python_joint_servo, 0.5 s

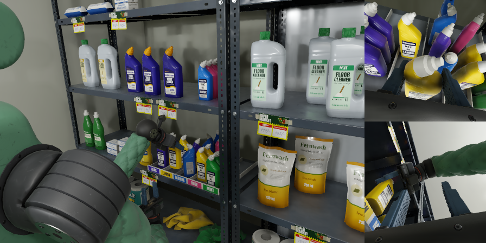R joints 29 1 -47 59 22 102 37, 744 59 -1, 0 0 100, -97 26 0, 55. L joints 31 -3 -22 106 1 -84 9, 880 -16 147, 77 -21 -61, -26 -96 0, 54. Torso joints 693. Base. Camera -236 -583 642, 86 41 -29, 41 -91 -6
right.servo_j([0.499, 0.026, -0.817, 1.024, 0.375, 1.774, 0.643])
right.gripper.move(0.055)
left.servo_j([0.545, -0.049, -0.377, 1.855, 0.024, -1.461, 0.165])
left.gripper.move(0.054)
torso.move(0.693)
base.move(0.000, 0.000, 0.000)

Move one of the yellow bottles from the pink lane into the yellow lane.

right.servo_j([0.499, 0.026, -0.817, 1.022, 0.375, 1.775, 0.643])
left.servo_j([0.562, -0.035, -0.353, 1.808, 0.051, -1.419, 0.148])
left.gripper.move(0.045)
